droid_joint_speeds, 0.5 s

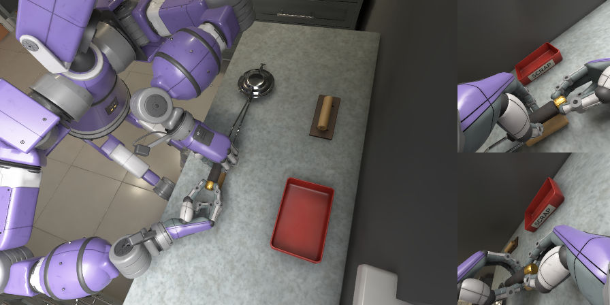R joints 85 66 -62 113 137 -28 41, 496 -80 66, -23 97 -1, 90 21 -39, 13, tips 15 30 124, 25 58 125, 6 59 125, -10 41 58. L joints 140 17 -92 114 69 -99 107, 486 -24 71, 0 0 -100, -98 -22 0, 19, tips 15 -28 124, 21 -61 125, 4 -62 125, -13 -62 121. Torso joints 292. Base. Camera 714 -174 633, -35 30 -89, 84 52 -16

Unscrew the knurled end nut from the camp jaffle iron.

[-0.33, -0.09, 0.31, -0.02, 0.18, 0.04, -0.60, 1.00, 0.000, 0.000, 0.000, 0.000, 0.000, 0.000, 0.000, 0.000, 0.000, -0.001, 0.002, -0.002, 0.00, 0.00, 0.00, 0.00, 0.00, 0.00, 0.00, 0.96, 0.000, 0.000, 0.000, 0.000, 0.000, 0.000, 0.000, 0.000, 0.000, 0.000, 0.000, 0.000, 0.000, 0.000, 0.000, 0.000]
